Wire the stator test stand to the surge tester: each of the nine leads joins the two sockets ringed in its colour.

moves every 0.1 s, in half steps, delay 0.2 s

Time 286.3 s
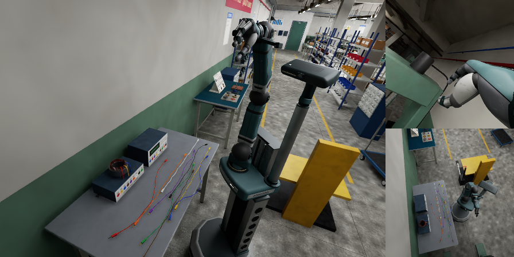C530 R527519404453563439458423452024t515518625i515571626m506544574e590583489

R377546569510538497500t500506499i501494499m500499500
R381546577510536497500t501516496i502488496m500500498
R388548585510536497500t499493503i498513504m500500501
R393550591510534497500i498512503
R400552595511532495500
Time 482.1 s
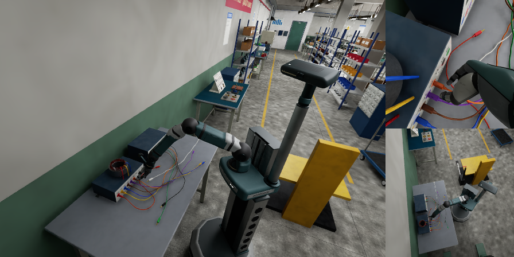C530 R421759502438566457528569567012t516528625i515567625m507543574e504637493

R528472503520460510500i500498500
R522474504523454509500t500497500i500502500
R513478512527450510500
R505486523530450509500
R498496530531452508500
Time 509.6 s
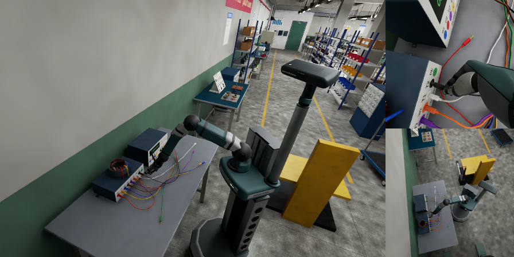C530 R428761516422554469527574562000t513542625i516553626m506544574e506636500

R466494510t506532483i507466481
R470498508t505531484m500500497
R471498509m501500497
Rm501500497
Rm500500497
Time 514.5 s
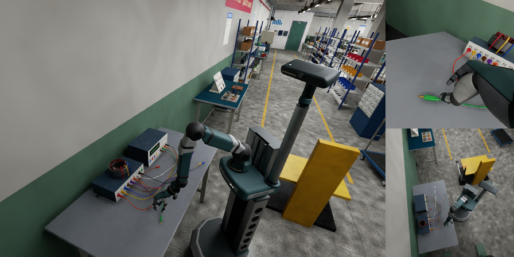C530 R465763443494593464403502522014t515526624i515567626m507544574e509627462

R518526471500492500500t501507499i501493499m500500498
R516530474500494500500t500497501i499505501m500500501
R510530483500496500500
R504526491
R503518495t500503501i500497501
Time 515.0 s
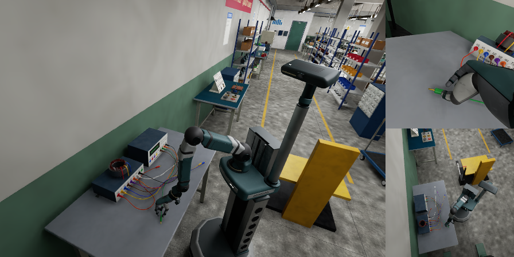C530 R469768438496593464402502517006t516532623i516562625m506544573e508631457

hold
R502502497500498500500t500505500i501495500
Rt500505500i501493500
Rt500504500i501493500
R501502498t500502500i500496500
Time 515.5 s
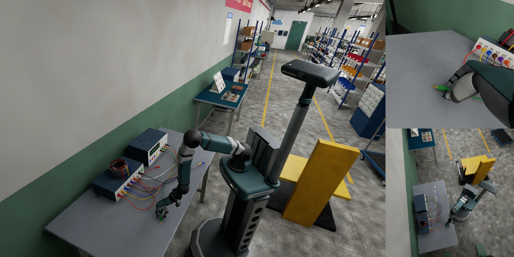C530 R470771436496593464401502516004t515533624i516561626m506544574e507635456

R501504496t500505498i501493497m500500499
Rt501512496i502487495m500500497
R501502498t502517494i503483493
R500492503i503485494m500500497
R500482507500502500500t502517494i503483493m500500497
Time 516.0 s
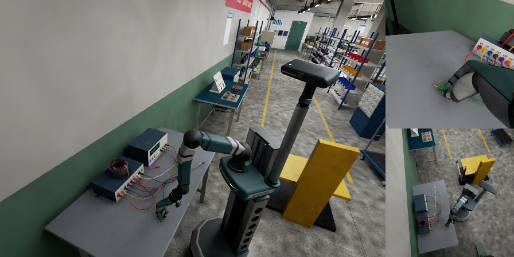C530 R470771436496593464401502516000t515535624i516557626m506544572e507635456

R500466514500504500500t501514495i502486494m500500497
R499456519500504500500t500509497i500491497m500500497
R498458516500504500500t500508498i500493498m500500497
R499470512m500500497
Rm500500497
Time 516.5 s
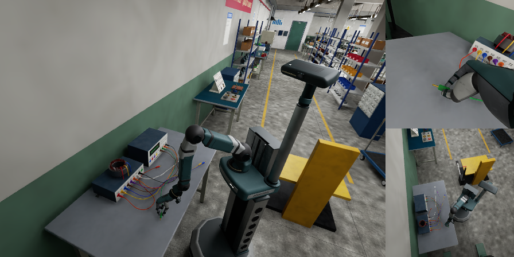C530 R469764439495593464402502518000t515535624i516557626m507544568e509629458

R500496503m500500497
hold
hold
R495488511495508497500
R491474523491518491500
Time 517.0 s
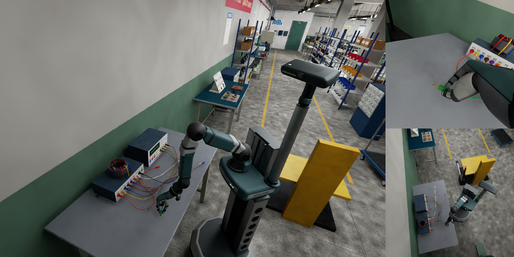C530 R469762440495593464402502519000t515536624i516558626m507544564e511626459

R485458546487532488500
R480454562483542483500
R474462577481548482500
R473476586481552482500
R471490592481554482500t501507498m500501499
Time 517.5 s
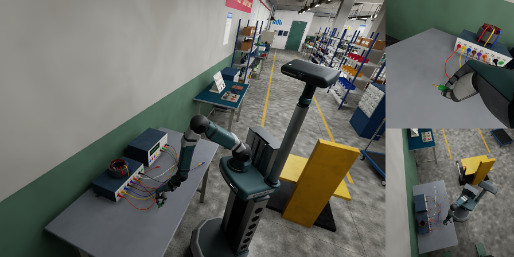C530 R466753449494590456410515541000t515536624i516558626m507544564e514618465

R470496594482554484500
R471500595482554484500t501509497i502490496
R471502595482554484500t501511497i502488496
R471502595483554486500t500513495i502487495
R471502595482554487500t500515495i502486495
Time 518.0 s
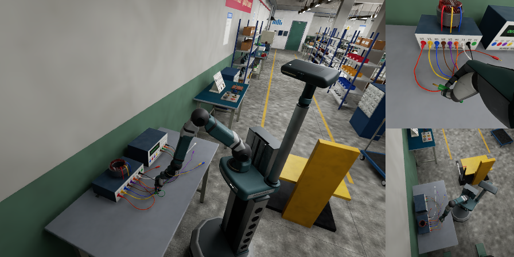C530 R458751471484582446442536573001t516535624i516557626m507545563e515615478

R472502598482554487500t501516494i503484494
R472502598482554487500t501516494i503483493
R470502597484554488500
R470502597484554488500
R470502597485554487500
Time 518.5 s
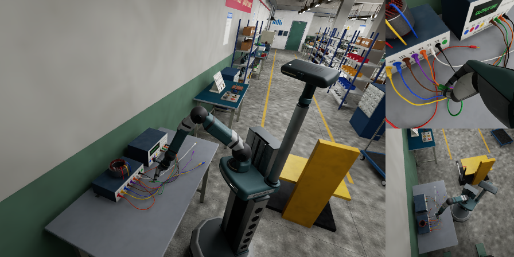C530 R449751494466577445486553583000t516536624i516557626m507545563e514618490

R467506594485554487500
R462516584487552488500
R459528571488546489500
R461536551491534491500
R464538533495524494500
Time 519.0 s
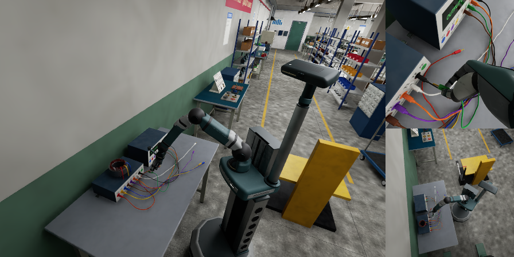C530 R440753517451574455530563571000t516536624i516557625m507545563e512625501

R472530519497514498500
R483520510498506499500
R492510504t500514495i502486494
Rt500509497i502491497
Rt499507498i501492498
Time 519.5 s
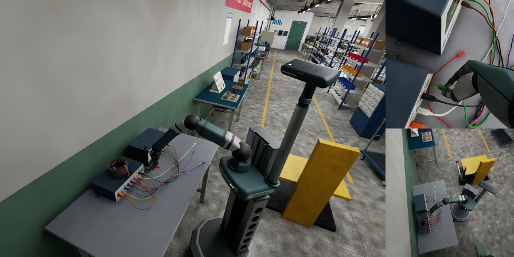C530 R432761524448575459543565563000t516536624i516557625m507545563e507638505

Rt500507498
hold
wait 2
R496502502500494500500
R492502504503490500500
R489502505
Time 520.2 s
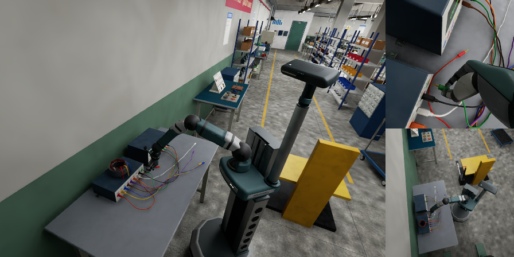C530 R432761524447575459543565563001t515535624i516558626m507545563e506639505

R487500505
R487498505
R487500505
R489500505
R492500504500500500500
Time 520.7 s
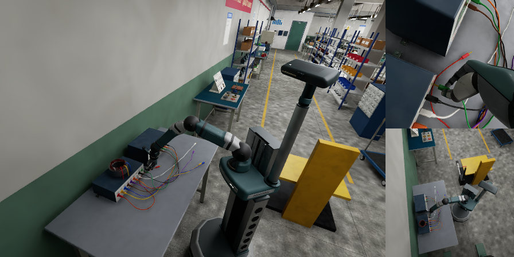C530 R429761525449575458540564565001t515535624i516558626m507545563e506641505

R492498504
Rt502509497i502489496
Rt503511497i502488496
Rt503512496i502486495
Rt504514495i503485494
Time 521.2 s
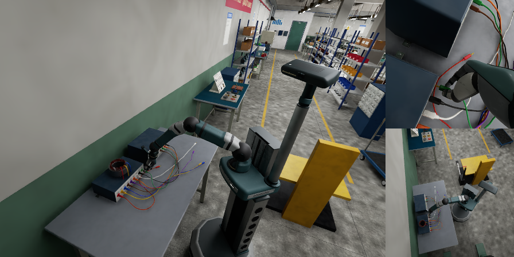C530 R428761526450575458540564565000t513536624i516557626m507545563e505643506

Rt504516494i503483493
R494500501t505519493i504479491
R490500503t506528487i506471485
R487500505t506530486i506470484
R485498507t507530486i507469483
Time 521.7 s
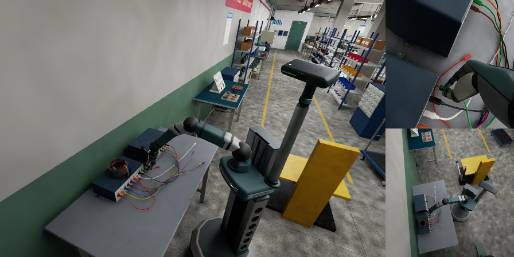C530 R428762526450575458541564565000t513537624i516557626m507545563e505643506

R484498506
R487500505
Rt506523491i504476489
Rt503508498i502491497
R493500500t501499500i499501500
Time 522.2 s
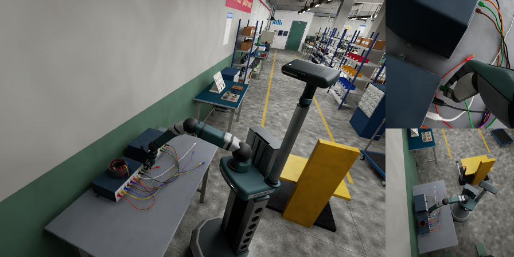C530 R426761527450575458541564565000t512537623i516557625m507545563e505645506

R497500500t502497500i499503500
R502500497t502495500i499505500
R515500493t503494500i499505499m500499505
R523500489t503496501m500499504
R527500487t502498501m500499507
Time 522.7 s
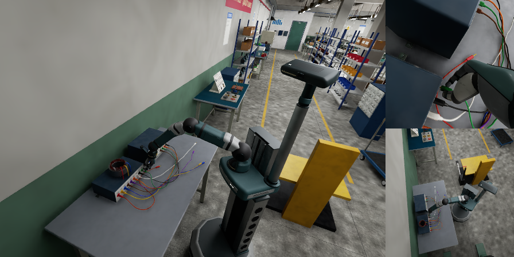C530 R426761526449575458540564565005t512533623i516561626m507545563e505644506

R523498485t501504501i500496501m499500508
R515498489t501505500i501497500
R507496493t501506500i501495500
Rt501505500i501494500m500500501
Rt500504500
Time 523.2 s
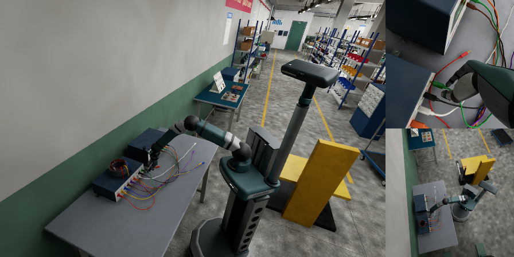C530 R431761523449575458540564565003t515534624i516561625m506544574e506640505

R500500500t500505500i500494500
R497498500t500505500i501493499
R493498503t500505500i501493499
R489498502t500505500i501493498
R485498504t500505500i501493498
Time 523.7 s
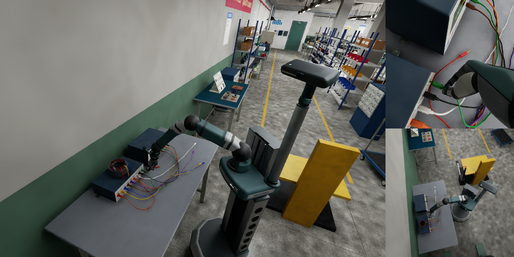C530 R431761523449575458540564565000t515541625i516555626m506544574e506639505

R478498506t501505499
R471496509t503511495i503486495m500500499
R467496511t505522489i505474488m500500497
R470498511t506530484i507464481
R477502508m500500497
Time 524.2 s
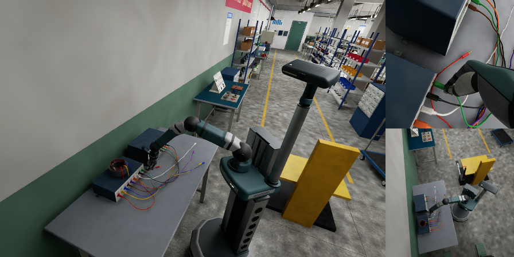C530 R429760524450576457541564565000t513545624i517554626m506544573e506641505

Rm500500497
R475502507m500500497
Rm500500497
Rm500500497
R477500505t507528485i507467482
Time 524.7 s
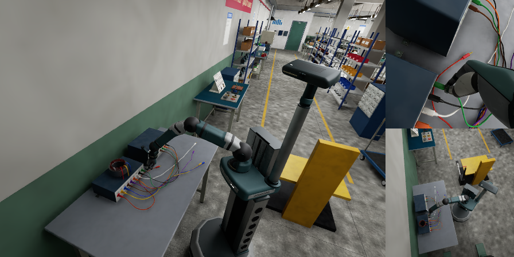C530 R429761525451576457541564565000t512546623i516553626m506544568e505643505

R483500503t506518491i505476488m500500501
R491500499t504499498i501495496m500500505
R494500498t503485501i499509499m500499507
R497500498t503483501i499511499m500500506
R502494501t502486502i498512500m500500502
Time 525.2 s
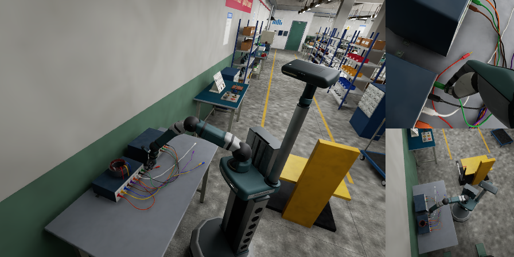C530 R429760524450575457541564565000t513544622i516554625m506544570e505642505

R511488505t501494501i499510501m500500501
R523478509
R533468509502498501500i500499500
R547460509505486503500t500501500
R559458517510474507500i500497500
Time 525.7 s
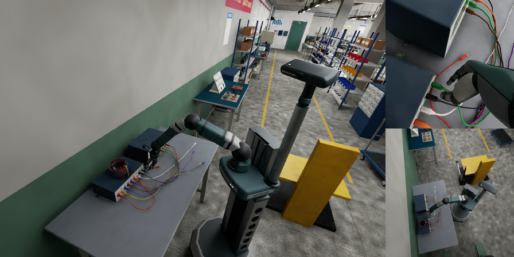C530 R431757525449575458540564566011t515529624i515567625m506543574e507638505

R571466541514464508500
R579478569520458507500t500497500i500503500
R581490593525456506500i500503500
R579498606528456505500
R578500610530458502500
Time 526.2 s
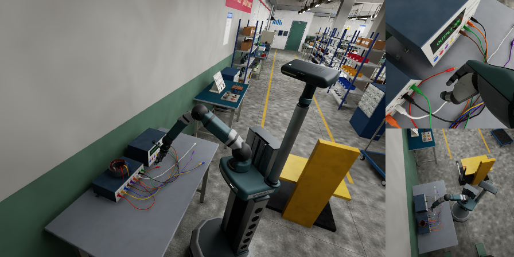C530 R448749536457578454516556581011t515529625i515566625m506543574e516624510

R579500613533458499500t500499500
R579500613535458496500
R580500611536458494500
R581500610539458491500
R580500609539458486500
